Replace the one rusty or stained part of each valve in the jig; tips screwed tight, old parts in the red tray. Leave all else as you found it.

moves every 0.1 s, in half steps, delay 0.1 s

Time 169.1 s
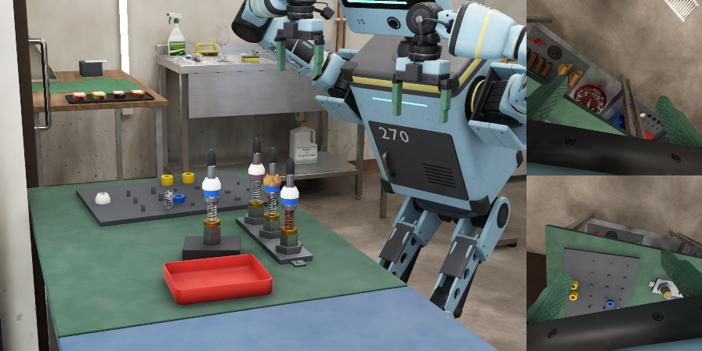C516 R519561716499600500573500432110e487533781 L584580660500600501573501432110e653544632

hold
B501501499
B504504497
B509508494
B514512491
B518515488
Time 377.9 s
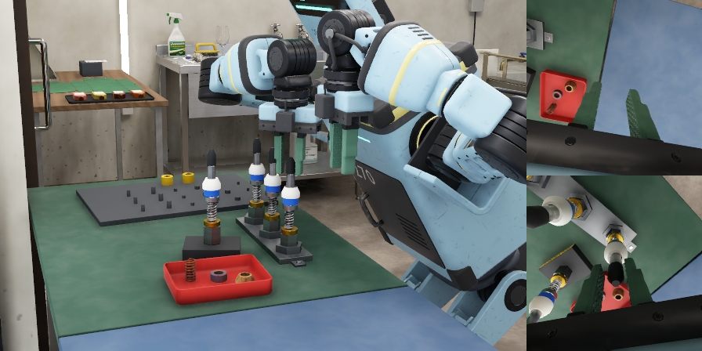C516 R512594594500600500598500481027e474559658 L531579539500600501535500407032e588557501

R500500500500448500500e502484503
R500500500500538500500e502458516
R498498501500594500500
R500498500500610500500
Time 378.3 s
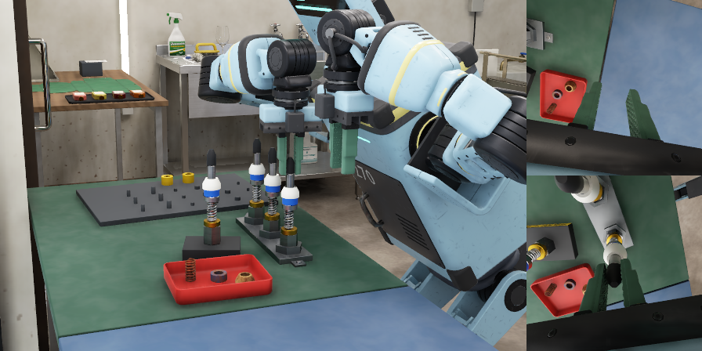C516 R512594594500600500599500512017e474557659 L531579539500600501535500407032e588557501

R499498498500612500500
R499498498500610500500e507466509
R500498500500612500500
R500498500498612501500
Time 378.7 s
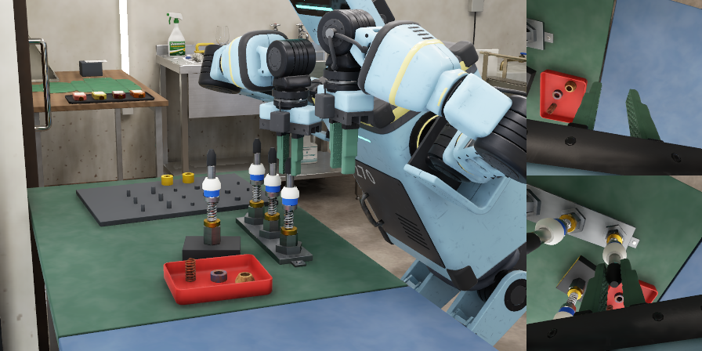C516 R512594594501600500576500435017e475552661 L531579539500600501535500407032e588557501

R500498500500610503500
R497498500501608502500
R497498500500606500500
R498498501500608500500
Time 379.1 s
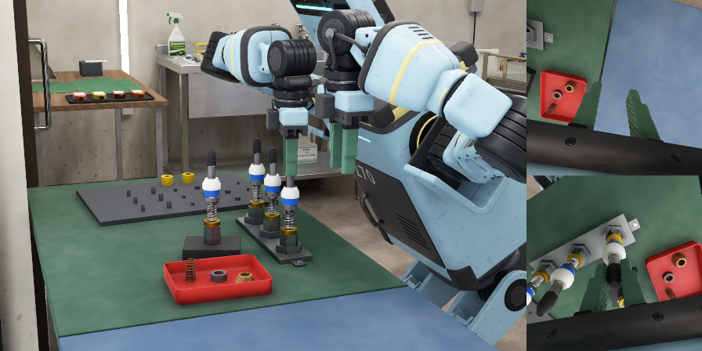C516 R512594594500600500504500400017e477546662 L531579539500600501535500407032e588557501

R500498500501610502500
R500498500501612502500
R500498500501612502500
R498496501498612501500
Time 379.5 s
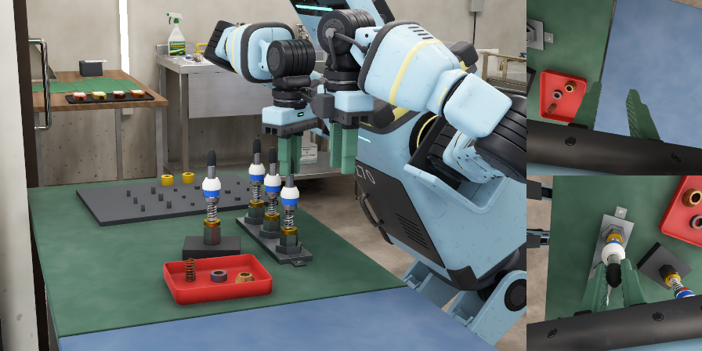C516 R512594594501600500429501430017e479540664 L531579539500600501535500407032e588557501

R498496501500612500500e523460507
R500496500500610500500
R500496500501610502500
R500496500501610502500
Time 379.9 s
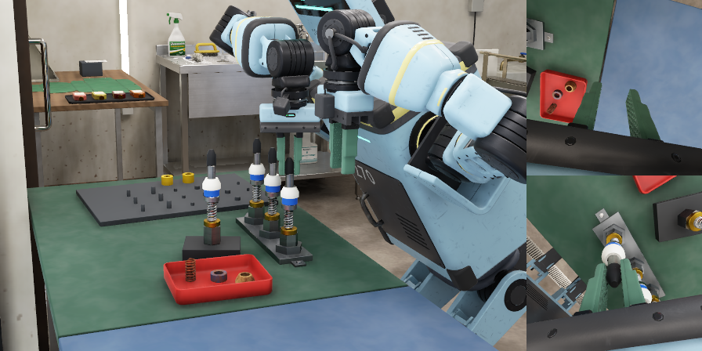C516 R512594594501600500400501506017e483533666 L531579539500600501535500407032e588557501

R500496500500612500500e532460505
R500496500500612500500
R500494500500610500500
R500494500500610500500
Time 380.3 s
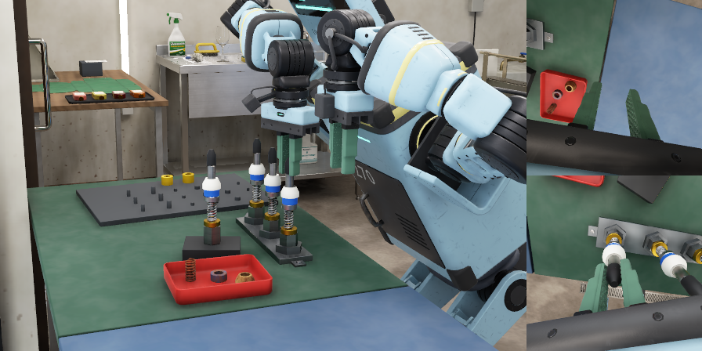C516 R512595594501600500438500578017e489525667 L531579539500600501535500407032e588557501

R499496498500612500500
R499496498498612501500e521482501
R500496500498610501500e506494501
R500496500500610500500e500498503
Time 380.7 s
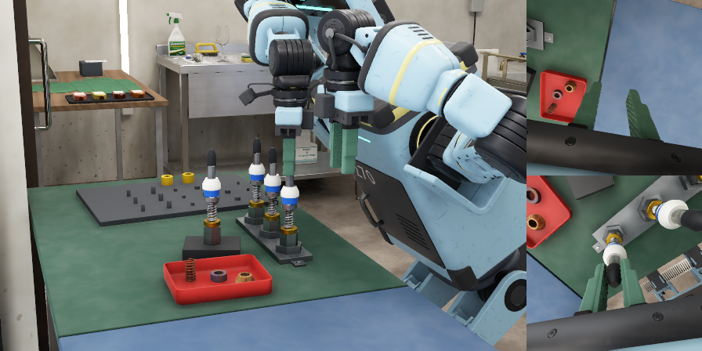C516 R512594594500600500517500599017e496519667 L531579539500600501535500407032e588557501

R499498498500586500500e501500502
R499498498498542501500
hold
hold
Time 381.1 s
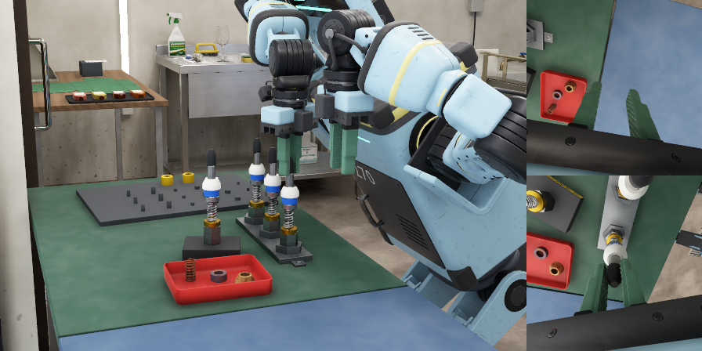C516 R512595594500600501569499572017e496519667 L531579539500600501535500407032e588557501

hold
R502498499500454500510e450544499
R503500500500408500500e408592494
R497502500498394501500e417600489
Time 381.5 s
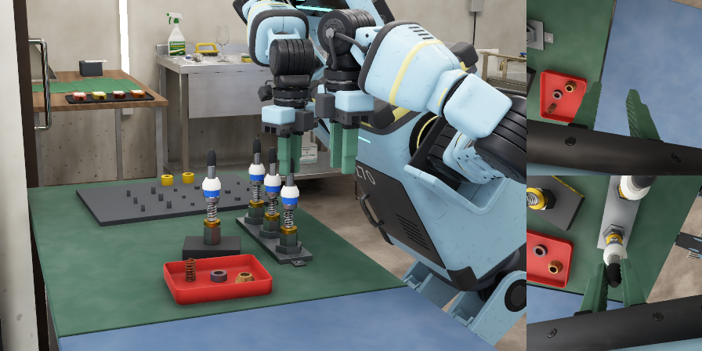C516 R512594594500600501559499581018e492522666 L531579539500600501535500407032e588557501

R497502500498392501500
R501502502500392500500
R503500500500392500500
R501502502500392500500
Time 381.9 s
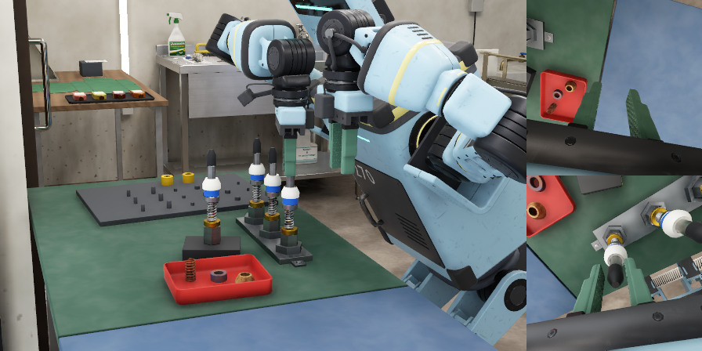C516 R512594594500600500482500598027e479539664 L531579539500600501535500407032e588557501

R500502500500392500500
R500500500500394500500e492520496
R500500500500394500500
R500500500500394500500
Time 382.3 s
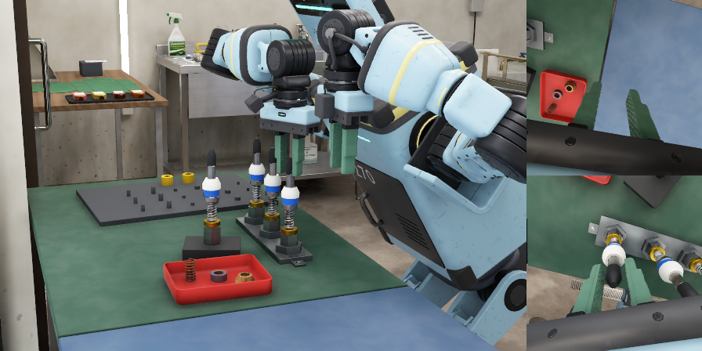C516 R512594594500600500416501555027e477545663 L531579539500600501535500407032e588557501

R502502499500392500500
R500502500500392500500
R501500502500392500500e495522494
R501500502500390500500
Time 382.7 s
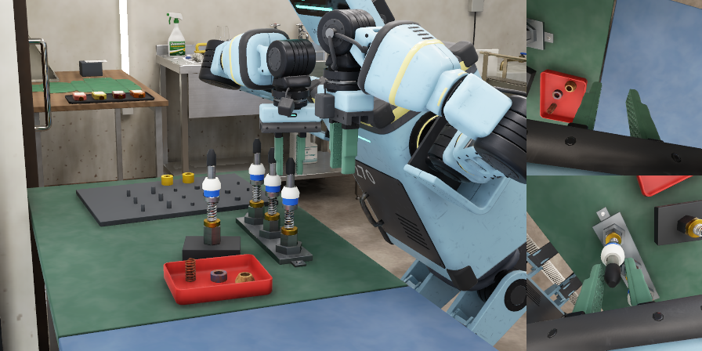C516 R512594594500600500403500478027e475551661 L531579539500600501535500407032e588557501

R500500500500400500473
R500500500500470500500
R500500500500552500500
R500500500500594500500
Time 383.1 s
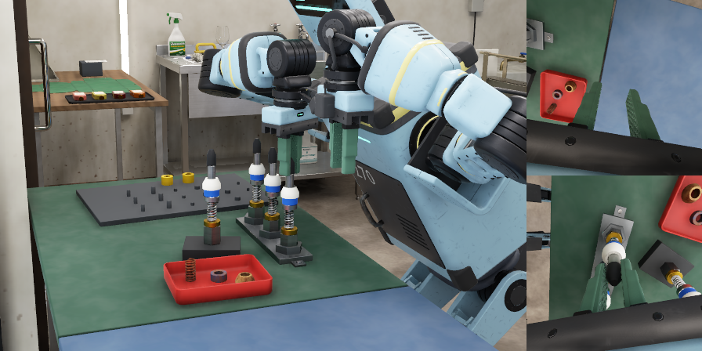C516 R512594594500600500431500428017e474555660 L531579539500600501535500407032e588557501

R500500500500602500500
R499500498500602500500e507468509
R499500498500602500500
R499500498498600501500
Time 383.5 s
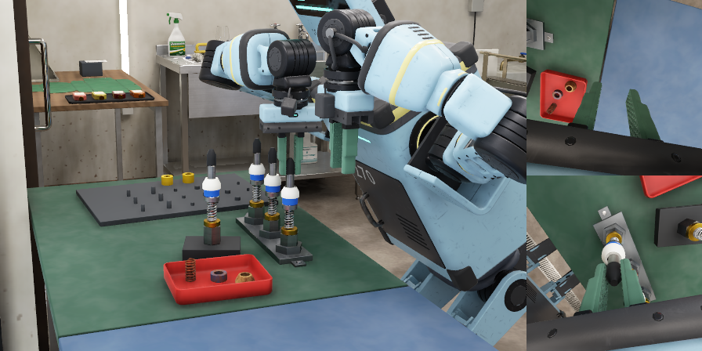C516 R512594594500600500400500492017e475550661 L531579539500600501535500407032e588557501

R500500500498598501500
R500500500500584500500
R499500498500566500500
R499500498500558500500
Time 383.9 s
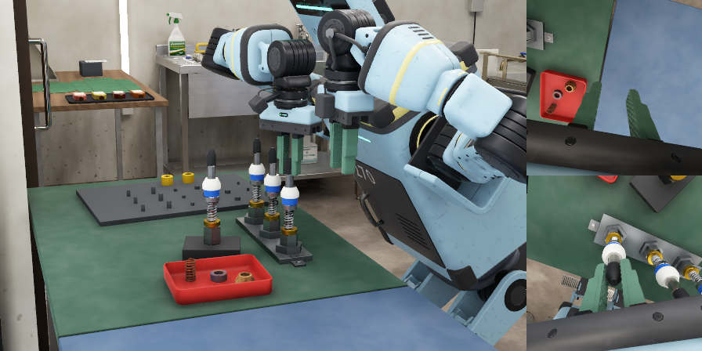C516 R512594594500600500419500559017e477544663 L531579539500600501535500407032e588557501

R499500498498556501500
R500500500498554501500
R498500501500554500500
R500498500500556500500
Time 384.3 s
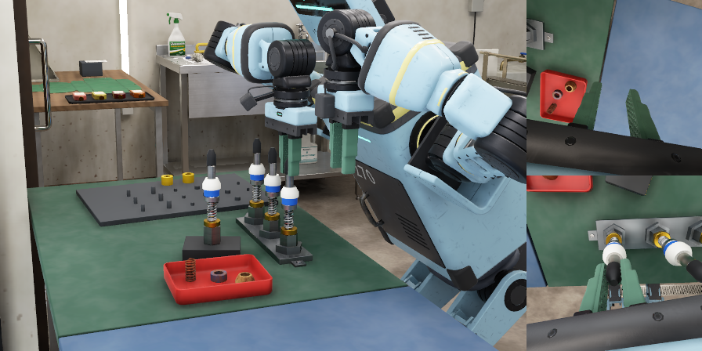C516 R512594594500600500451500587017e478541664 L531579539500600501535500407032e588557501

R499498498500556500500
R499498498500556500500e514476504
R500498500500554500500
R500498500500542500500
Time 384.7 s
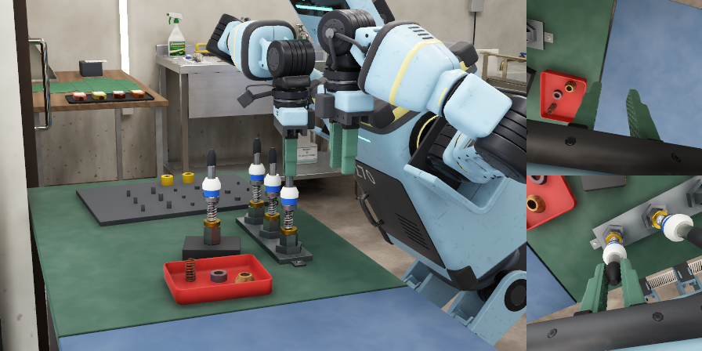C516 R512594594500600500490500600017e480537665 L531579539500600501535500407032e588557501

R500498500500528500500
R500498500500520500500
R500498500500518500500
R499498498498518501500
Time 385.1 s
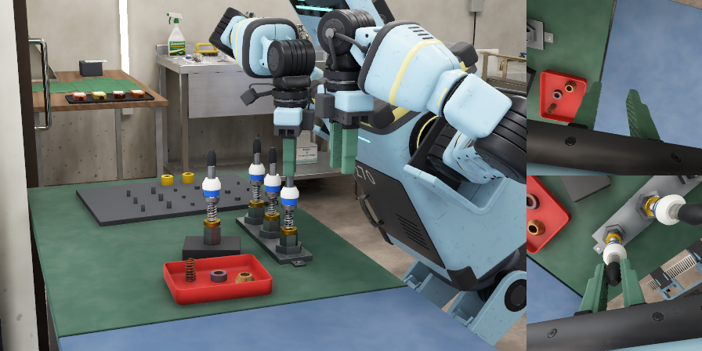C516 R512594594500600500514500599017e482534665 L531579539500600501535500407032e588557501

R499498498498520501500e497504500
R499498498498520501500
R500498500500518500500e493510501
R500498500500518500500
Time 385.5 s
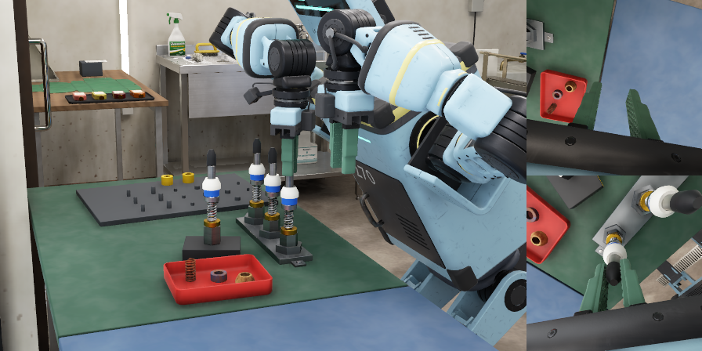C516 R512594594500600500528500596017e482535665 L531579539500600501535500407032e588557501

R500498500499520498500
R500498500497520500500
R500498500498520501500
R499498498500532500500
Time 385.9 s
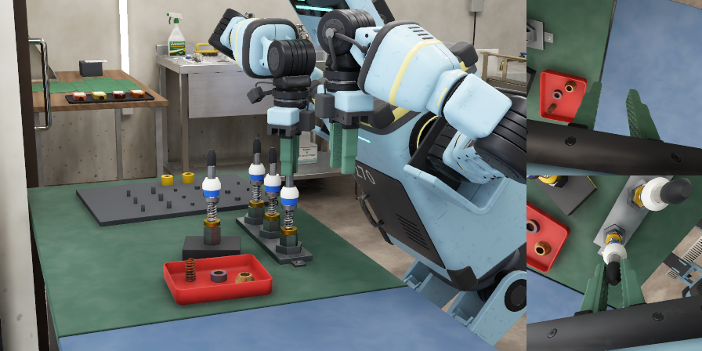C516 R512594594500600500541500591017e482535665 L531579539500600501535500407032e588557501

R499498498500548500500
R499498498498556501500
R499498498498554501500
R499498498498542501500
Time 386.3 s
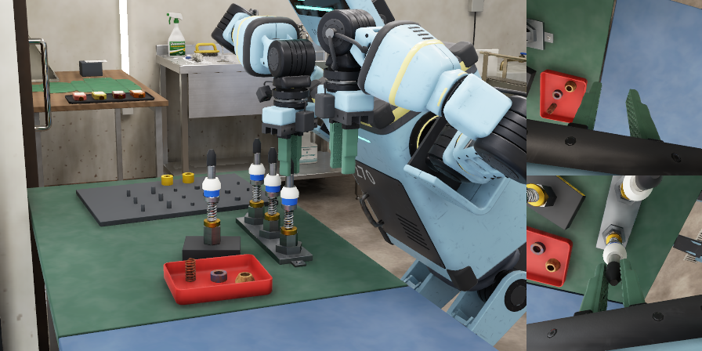C516 R512594594500600501567499574017e484532665 L531579539500600501535500407032e588557501

R499498498498528501500
R500498500498520501500
R498498501498518501500e512480506
R500498500498518501500e523468507
